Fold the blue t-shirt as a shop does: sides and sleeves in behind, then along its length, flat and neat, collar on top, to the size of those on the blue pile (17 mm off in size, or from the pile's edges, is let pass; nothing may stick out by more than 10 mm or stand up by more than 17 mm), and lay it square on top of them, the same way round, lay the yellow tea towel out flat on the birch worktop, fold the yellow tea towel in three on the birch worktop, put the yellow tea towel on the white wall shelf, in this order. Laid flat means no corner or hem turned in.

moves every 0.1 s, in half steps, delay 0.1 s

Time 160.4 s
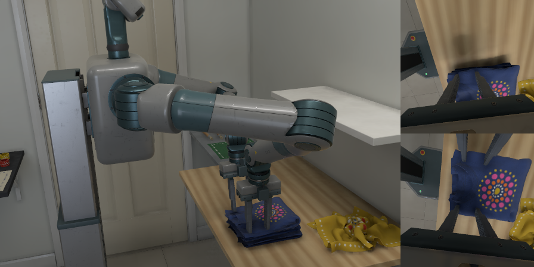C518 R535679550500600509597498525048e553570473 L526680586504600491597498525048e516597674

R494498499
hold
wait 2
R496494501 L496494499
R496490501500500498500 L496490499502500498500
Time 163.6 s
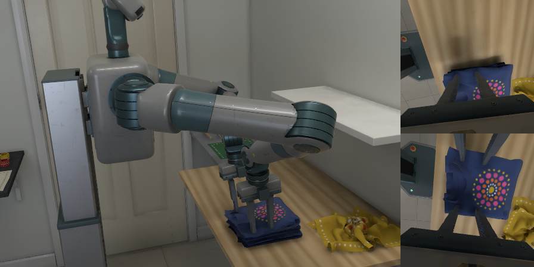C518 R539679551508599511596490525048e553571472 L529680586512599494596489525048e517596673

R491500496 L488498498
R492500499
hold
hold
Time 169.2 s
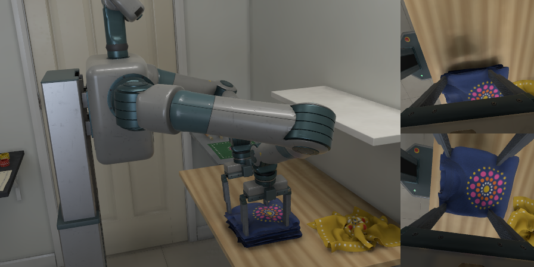C518 R543680551503599510597495525127e553572472 L532680588508599492597495524127e516595675

hold
hold
L500502502
hold
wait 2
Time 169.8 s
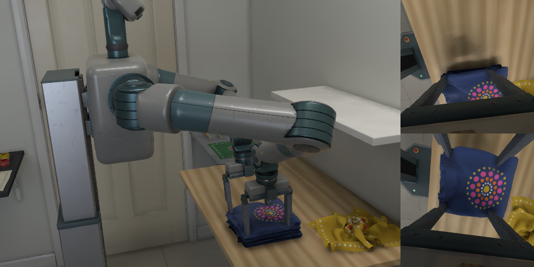C518 R543680552503599510597495525127e553571472 L533680588508599493597494525126e516595675

hold
R500494500 L498494502
R500486500 L498484502
R498474500 L496474501
R496464499499500496494 L496464501500500498494
R494458501 L494460501501500496500
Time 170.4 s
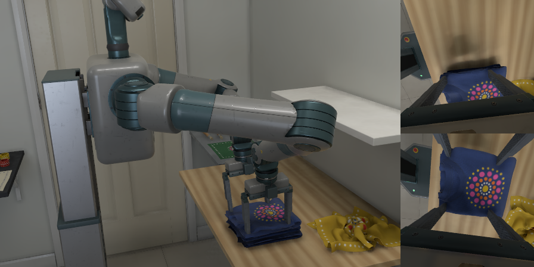C518 R544678552504599510597494525127e553570472 L533678588508599493597494525126e517594675

R494458501501500496490 L494458501501500496465
R494466501500500498469 L494466499
R494476499500500498460 L494476499500500498469
R494488499501500496471 L494488499503500496500
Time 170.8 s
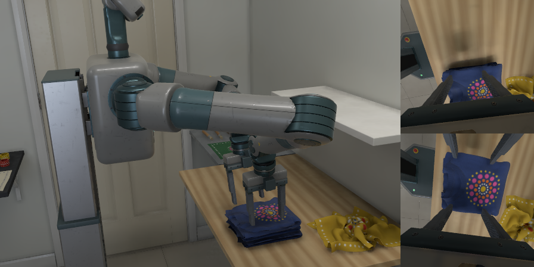C518 R543672552506599510596492525089e552566470 L533672588510599493597492525090e517590676

R492498499501500496473 L492498499503500494487
R490510500501500496500 L492510497
R492518499 L492518497500500498500
R494526499 L492526497
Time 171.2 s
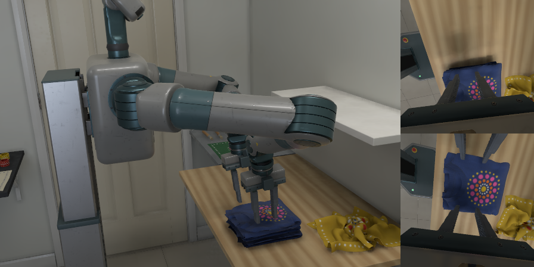C518 R542672551508599511596490525048e552567470 L532672588512599494596489524048e518590675

R494530499e502518509 L494530499
R494530501 L494532499
R496526501 L498528502
R498520502 L498520502
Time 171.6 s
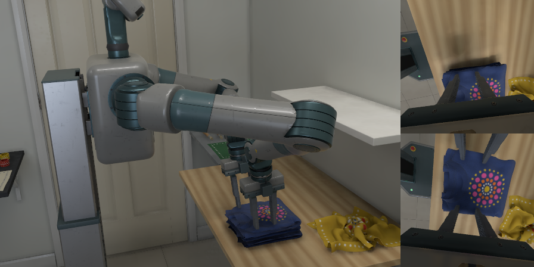C518 R541677551508599511596490525048e552570471 L531677587512599494596490525048e517593674

R498514500 L498514502
R494508499 L494506499
R492502499 L490502498
R488500498 L488500498
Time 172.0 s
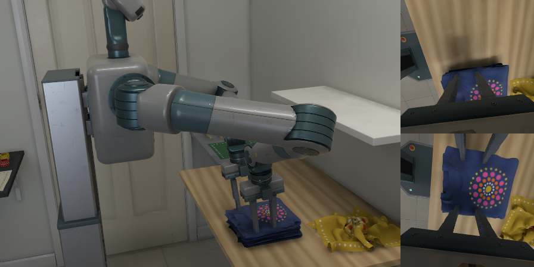C518 R541679551508599511596490525048e552572471 L531679587512599494596490525048e517595674

R486500497 L486500497
R484500497 L486500497
R484500497 L486500497
R484500497 L486500497
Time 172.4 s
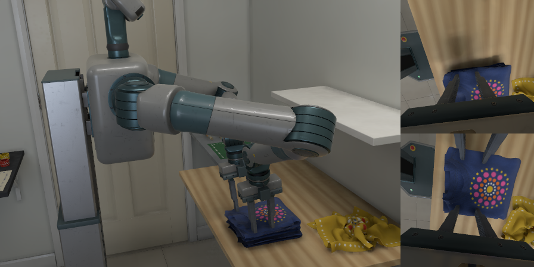C518 R539679551508599511596489525048e552573471 L529680587512599494596490525048e517596674

R486500497 L486498497
R486500497 L484498497
R486500497 L486500497
L490500500
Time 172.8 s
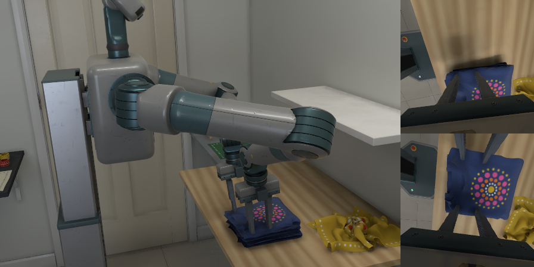C518 R538679550508599511596489525048e552573470 L527679586512599494596489525048e517597673

L494500501
hold
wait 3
R494498501 L494498499
R490500500 L490498498
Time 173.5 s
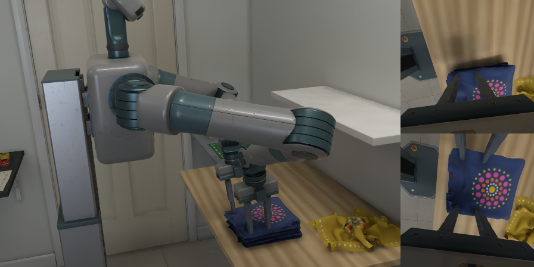C518 R537679550508599511596490525048e552574470 L526680586512599494596490525048e516597673

R488500498 L488498498
R488500498 L488500498
R488498498 L488500498
R488500498 L488500498
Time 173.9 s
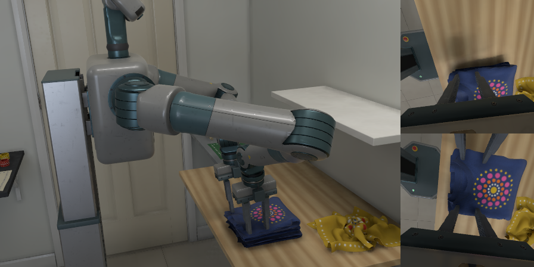C518 R535679549508599511596490525048e552574470 L525680586512599494596490525048e516597673

R488500498 L486498497
R488500498 L488498498
L490498500
hold
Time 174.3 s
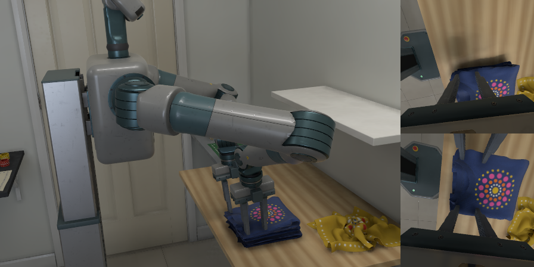C518 R534679549508599511596489525048e551575469 L523680585512599494596490525048e516598672

R496498501
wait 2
R496492499 L496492501
R494484497e501486496 L494484501
R495472495e501474494 L493474503e507476505
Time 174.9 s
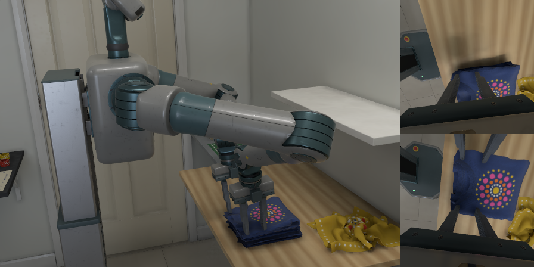C518 R533679549508599511596490525048e551575469 L523679585512599494596490525048e516598673

R499466496500500502508 L497466506500500502508e507472507
R506464499 L505462507
R514466503499500504525 L513466508499500504534
R519472506499500504500 L519474510499500504500
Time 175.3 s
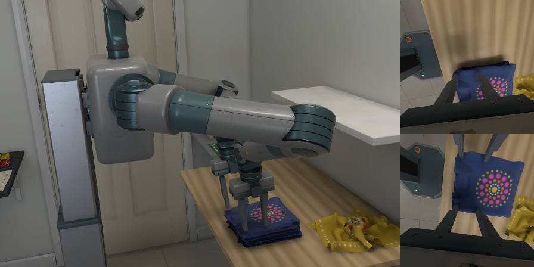C518 R533674548507599511596490525056e551571468 L523675586512599494596490525056e517594673

R525480509497500504528 L524480511497500504527
R523490510497500504500 L524490511497500504500
R521498510500500502517 L521498508499500504517
R513508506500500502500 L515510507
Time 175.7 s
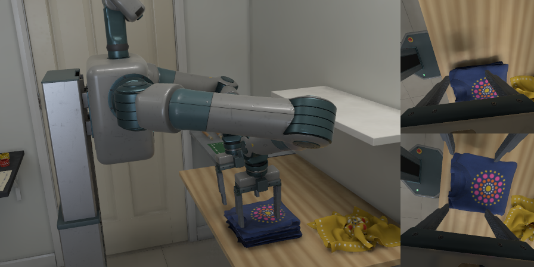C518 R537671549505599510597493525110e552567469 L526671587509599493597493525109e517591676

R508516503 L509516504
R502524500 L502524502
R500528502 L500530502
R500532502e504518511 L498532502
